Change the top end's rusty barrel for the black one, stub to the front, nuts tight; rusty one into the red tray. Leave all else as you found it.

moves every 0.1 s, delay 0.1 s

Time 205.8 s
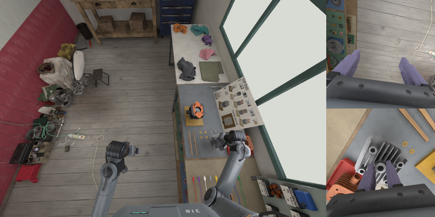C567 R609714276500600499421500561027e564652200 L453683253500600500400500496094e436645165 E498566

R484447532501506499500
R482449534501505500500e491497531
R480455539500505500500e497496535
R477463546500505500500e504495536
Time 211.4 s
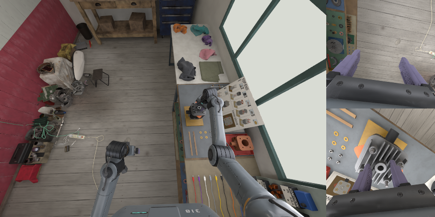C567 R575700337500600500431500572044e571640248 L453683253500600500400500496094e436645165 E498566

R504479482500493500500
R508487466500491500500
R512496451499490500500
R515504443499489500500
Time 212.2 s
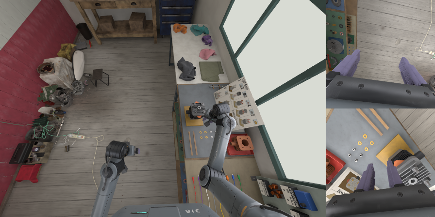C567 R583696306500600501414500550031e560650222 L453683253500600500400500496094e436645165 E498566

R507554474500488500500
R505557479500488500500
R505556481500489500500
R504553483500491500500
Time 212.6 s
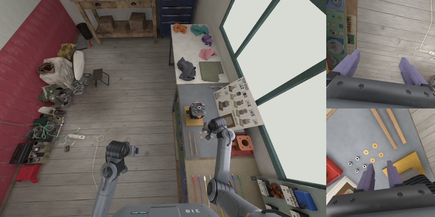C567 R587719293500600500406500533031e571652208 L453683253500600500400500496094e436645165 E498566

R503547486500492500500
R502534492
R501521497501498500500
R500509500
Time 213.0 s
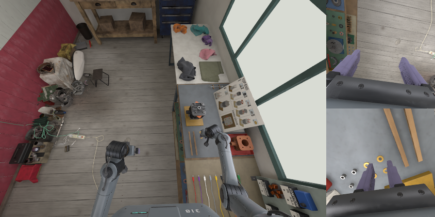C567 R588739287500600499403500522031e583651206 L453683253500600500400500496094e436645165 E498566

hold
R500500500
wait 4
R499501500
hold
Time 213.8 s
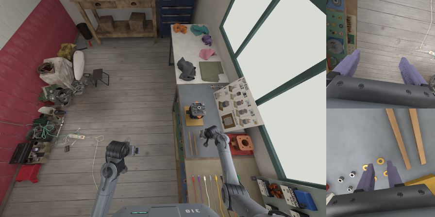C567 R588741287500600500402500522031e584650206 L453683253500600500400500496094e436645165 E498566

hold
hold
R501506500
R501512499
R501514499
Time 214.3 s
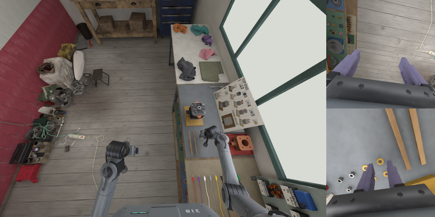C567 R588743287500600500402500522031e584650207 L453683253500600500400500496094e436645165 E498566

R500512500
R500510500
R500508500
R500505500
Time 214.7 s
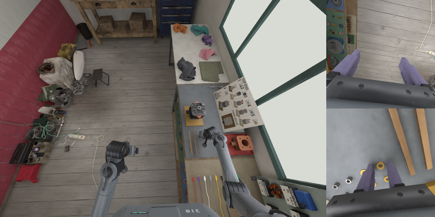C567 R588748287500600500402500522031e585650209 L453683253500600500400500496094e436645165 E498566

hold
R500500500500500500486
hold
hold
hold
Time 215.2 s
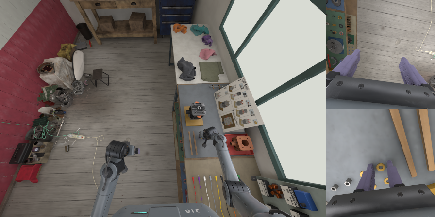C567 R588749286500600500402500522031e585650209 L453683253500600500400500496094e436645165 E498566

hold
hold
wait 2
R500490501
R500478502500501500500
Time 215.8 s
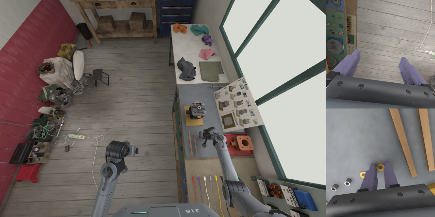C567 R588749286500600500402500521020e585650209 L453683253500600500400500496094e436645165 E498566

R499463507499503501500
R498452512499504500500
R498445516500504500500
R499442516500504500500
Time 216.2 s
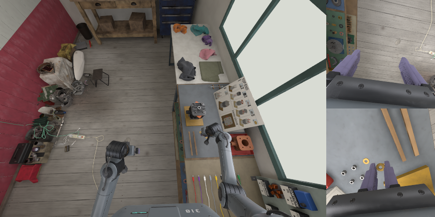C567 R588731290500600500403500526020e580651207 L453683253500600500400500496094e436645165 E498566

R499441517499504500500
R498443519499505500500
R497446526499505500500
R497451534499505499500
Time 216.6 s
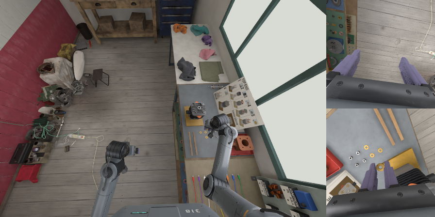C567 R587706298499600500405499532020e564652213 L453683253500600500400500496094e436645165 E498566

R496462545500505499500
R494475553500505500500
R494488558500505500500
R494496560501504500500
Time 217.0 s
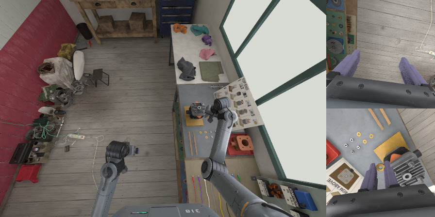C567 R585691319500600499408500540020e563648232 L453683253500600500400500496094e436645165 E498566

R494500556501504500500
R494501551501504500500
R496502539
R498503525501501501500
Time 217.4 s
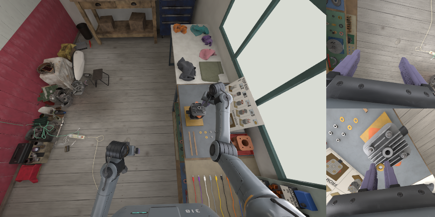C567 R582691342500600499411501545020e573638252 L453683253500600500400500496094e436645165 E498566

R499508511501501501500
R499511503
hold
R500502500
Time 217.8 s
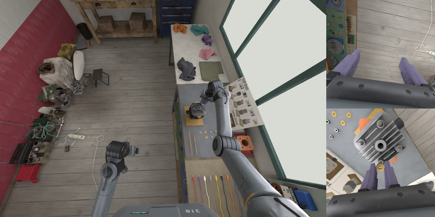C567 R582695346500600500411500546020e575633258 L453683253500600500400500496094e436645165 E498566

hold
hold
R499503500e503497502
R499505500e504497503
R500506500e502499501
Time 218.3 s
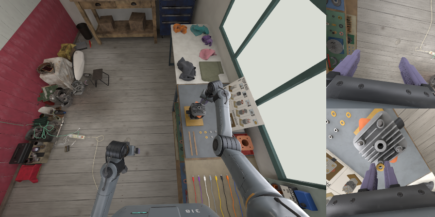C567 R582695346500600500411500546020e576633258 L453683253500600500400500496094e436645165 E498566

R500506499
hold
hold
hold
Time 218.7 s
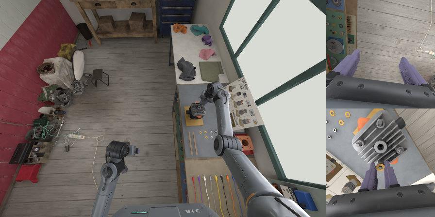C567 R582697346500600500411500546020e577632258 L453683253500600500400500496094e436645165 E498566

R500503500
R500506500
R500506500
R500505500
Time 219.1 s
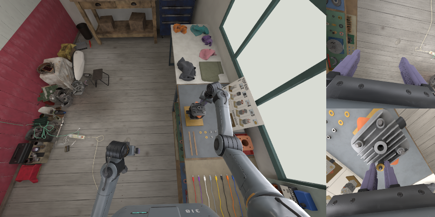C567 R582699346500600500411500546020e577632259 L453683253500600500400500496094e436645165 E498566

hold
R500501500
hold
hold
R500501500500500500511
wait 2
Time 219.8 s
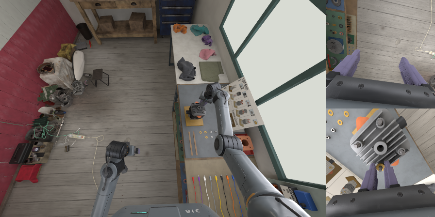C567 R582700346500600500411500546020e577632259 L453683253500600500400500496094e436645165 E498566

hold
hold
R500499500
hold
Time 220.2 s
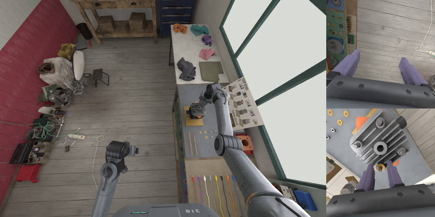C567 R582700346500600500411500546031e577632259 L453683253500600500400500496094e436645165 E498566

hold
hold
R500490500
R500481498500498500500
R501480489500497500500
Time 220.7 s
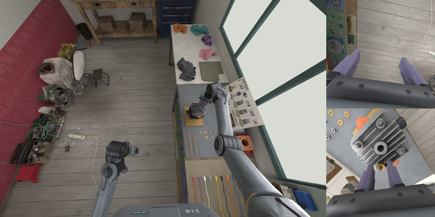C567 R582698346500600500411500546031e577632258 L453683253500600500400500496094e436645165 E498566

R502485476499497500500
R504492459499496500500
R506497447500496500500
R507503439500496500500
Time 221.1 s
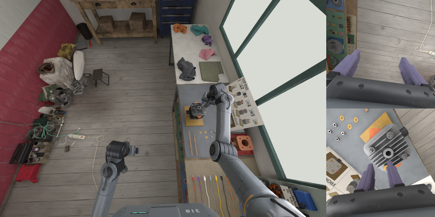C567 R583691336500600500409500541031e572639249 L453683253500600500400500496094e436645165 E498566

R507508440499495500500
R507520446499494499500
R506534454499494499500
R504547467499494500500
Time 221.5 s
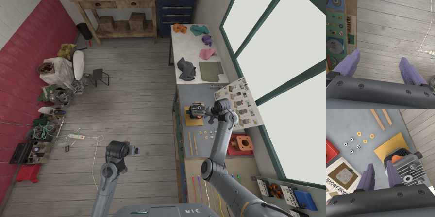C567 R586695311500600501406500534031e563649228 L453683253500600500400500496094e436645165 E498566

R502555480500495500500
R501558488500495500500
R501558490500495501500
R501555493500496501500e533496500
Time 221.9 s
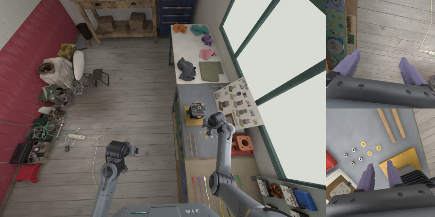C567 R587718301501600500404501526031e574651216 L453683253500600500400500496094e436645165 E498566

R501549494500497500500e526495504
R501534496e515496505
R500521499
R500509501
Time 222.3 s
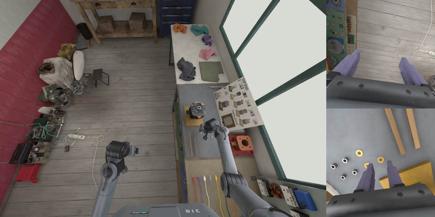C567 R588739298500600499402501522031e585649218 L453683253500600500400500496094e436645165 E498566

hold
hold
R500507500
R500514500
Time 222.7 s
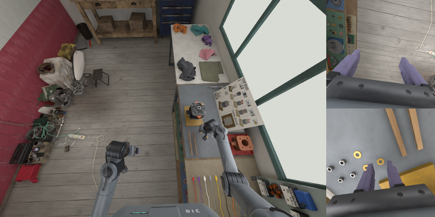C567 R588741298500600499402500522031e585649218 L453683253500600500400500496094e436645165 E498566

R500515500501499500500
R500513500
R500510500
R501508500
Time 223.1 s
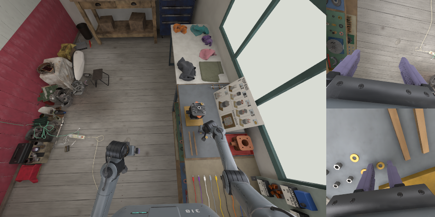C567 R588747298500600500402500521031e586648221 L453683253500600500400500496094e436645165 E498566

hold
R500501500
R500501500500500500486
hold
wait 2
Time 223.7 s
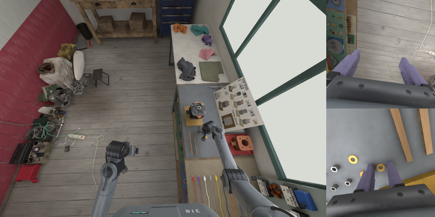C567 R588749298500600500402500521031e586648222 L453683253500600500400500496094e436645165 E498566

hold
hold
hold
hold
R499491499500501500500
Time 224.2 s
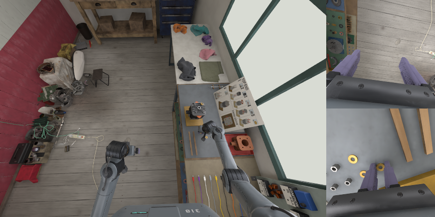C567 R588749298500600500402500521020e586648222 L453683253500600500400500496094e436645165 E498566

R499479500500502500500
R498464503500503500500
R498452506500503500500
R497444507500504500500
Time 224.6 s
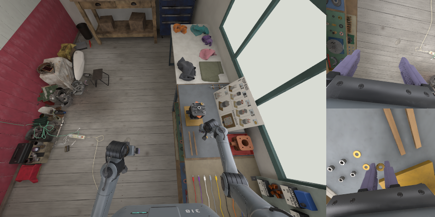C567 R587737299500600500403500524020e585649218 L453683253500600500400500496094e436645165 E498566

R497442508499504500500
R497442508499504500500
R496442510499505500500
R493445516499505500500
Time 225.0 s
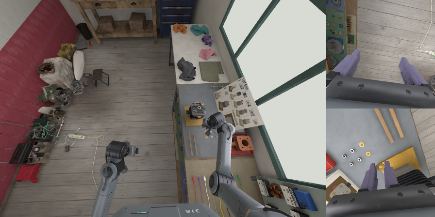C567 R586712302500600501405500530020e572651217 L453683253500600500400500496094e436645165 E498566

R489450525499505500500
R485462538500505500500
R480475548500505500500
R478488552499505500500
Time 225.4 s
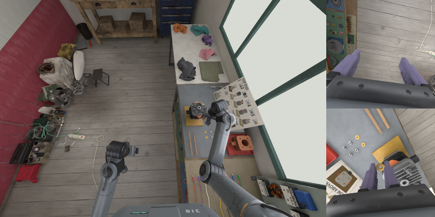C567 R580693315500600501407499537020e561649229 L453683253500600500400500496094e436645165 E498566

R477496554500505500500
R478500552500504500500
R481501546500503500500
R486501534501503500500
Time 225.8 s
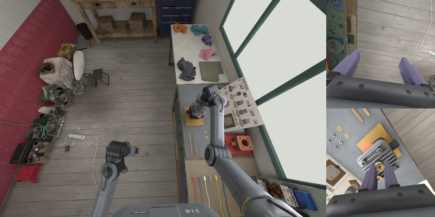C567 R570691337500600499410501544020e567640248 L453683253500600500400500496094e436645165 E498566

R491503521
R495508509
R499510503
R500507500
